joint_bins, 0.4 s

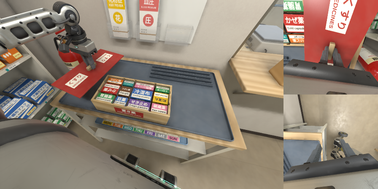R joints 111 91 -95 131 -80 102 -74, 288 -350 196, 0 -1 -100, -90 -43 0, 62. L joints 75 79 -71 99 -92 94 18, 404 432 136, 1 0 -100, 4 100 0, 15. Torso joints 384. Base. Head 23 52. Camera 109 30 450, 57 24 -79, 40 -92 0

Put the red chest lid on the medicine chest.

128 128 128 128 127 127 128 143 136 107 120 172 129 132 82 1 129 128 128 128 128 128
